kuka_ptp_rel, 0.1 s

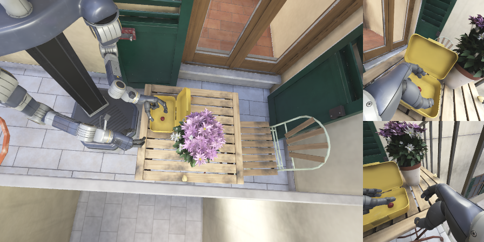R joints -31 -1 6 107 22 -50 27, 427 67 781, 2 70 -72, 99 10 12, 56, tips 14 11 124, 24 82 126, 7 82 125, -10 40 66, -21 39 59. L joints -8 -21 -18 120 -61 -71 135, 411 211 793, 81 -9 -57, -8 -100 4, 67, tips 15 -6 125, 23 -88 125, 6 -88 125, -10 -40 66, -21 -39 60. Torso joints 483. Camera 661 -7 1710, -15 30 -94, 66 74 13

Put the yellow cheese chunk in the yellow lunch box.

R: PTP_REL {A1 1.77, A2 -3.48, A3 2.06, A4 0.75, A5 5.07, A6 2.18, A7 -3.58}
R: GRIP(56.3)
L: PTP_REL {A1 -0.27, A2 4.72, A3 -1.76, A4 -3.66, A5 0.77, A6 -2.12, A7 0.07}
L: GRIP(67.7)
